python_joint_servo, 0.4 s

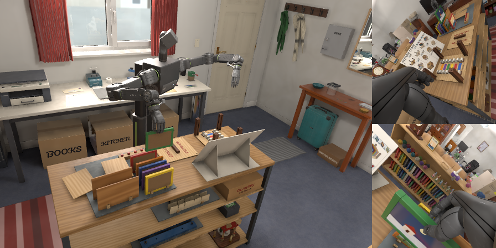R joints 117 98 -104 101 71 -70 31, 441 -564 297, 0 0 -100, 90 -44 0, 9, tips 14 27 105, 18 49 106, 3 49 105, -11 47 103, -23 44 92. L joints 105 69 -93 84 124 -80 -54, 508 343 341, 0 0 -100, -35 94 0, 81, tips 13 10 103, 18 -89 104, 3 -90 105, -11 -90 102, -24 -88 86. Torso joints 827. Base. Camera 1178 -1653 1079, -41 77 -48, 86 51 9
right.servo_j([2.039, 1.710, -1.814, 1.759, 1.232, -1.230, 0.534])
right.gripper.move(0.009)
right.move_thumb(0.014, 0.027, 0.105)
right.move_index(0.018, 0.049, 0.106)
right.move_middle(0.003, 0.049, 0.105)
right.move_ring(-0.011, 0.047, 0.103)
right.move_little(-0.023, 0.044, 0.092)
left.servo_j([1.836, 1.207, -1.617, 1.472, 2.161, -1.392, -0.937])
left.gripper.move(0.081)
left.move_thumb(0.013, 0.010, 0.103)
left.move_index(0.018, -0.089, 0.104)
left.move_middle(0.003, -0.090, 0.105)
left.move_ring(-0.011, -0.090, 0.102)
left.move_little(-0.024, -0.088, 0.086)
torso.move(0.827)
base.move(0.000, 0.000, 0.000)

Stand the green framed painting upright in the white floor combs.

right.servo_j([1.959, 1.469, -1.818, 1.869, 1.153, -1.263, 0.907])
right.gripper.move(0.000)
right.move_thumb(0.014, 0.044, 0.099)
right.move_index(0.017, 0.039, 0.103)
right.move_middle(0.003, 0.047, 0.105)
right.move_ring(-0.010, 0.044, 0.101)
right.move_little(-0.023, 0.045, 0.092)
left.servo_j([1.836, 1.209, -1.616, 1.474, 2.161, -1.392, -0.937])
